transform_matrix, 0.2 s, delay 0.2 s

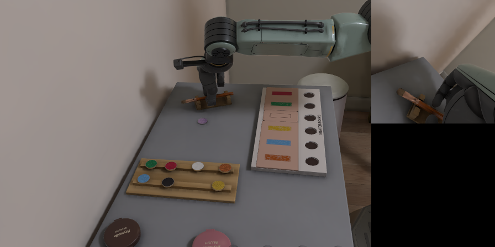R 699 -32 16, 2 0 -100, 27 -96 0, 7, tips 22 37 129, 24 74 130, 8 52 80, -13 49 71. Base. Camera 546 811 548, 21 -79 -58, -98 -19 -11
matrix: 0.963 0.268 0.023 0.699 0.268 -0.964 0.005 -0.032 0.024 0.002 -1.000 0.016; gripper: 0.007; thumb: 0.022 0.037 0.129; index: 0.024 0.074 0.130; middle: 0.008 0.052 0.080; ring: -0.013 0.049 0.071
base: 0.000 0.000 0.000

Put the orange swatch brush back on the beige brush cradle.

matrix: 0.963 0.268 0.023 0.699 0.268 -0.964 0.005 -0.032 0.024 0.002 -1.000 0.018; gripper: 0.009; index: 0.024 0.076 0.131; middle: 0.008 0.052 0.089; ring: -0.013 0.048 0.079
